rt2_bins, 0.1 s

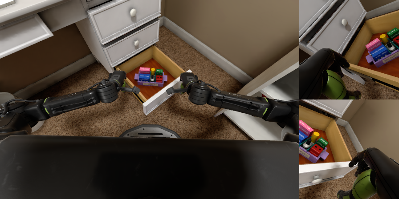R 431 -162 399, 20 -1 -98, 98 -1 20, 40, tips 15 9 124, 15 84 125, 6 44 74, -10 40 66, -22 39 60. L 432 144 404, 21 0 -98, -98 0 -21, 40, tips 15 -9 125, 15 -85 125, 6 -43 74, -10 -40 66, -21 -39 60. Base. Head 1 65. Camera 81 1 956, 43 1 -90, 2 -100 0

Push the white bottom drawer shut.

0 128 128 128 128 128 128 148 128 128 128 128 128 128 128 128 128 128 128 128 128 128 128 128 128 128 128 128 128 149 128 128 128 128 128 128 128 128 128 128 128 128 128 128 128 128 128 134 128 128
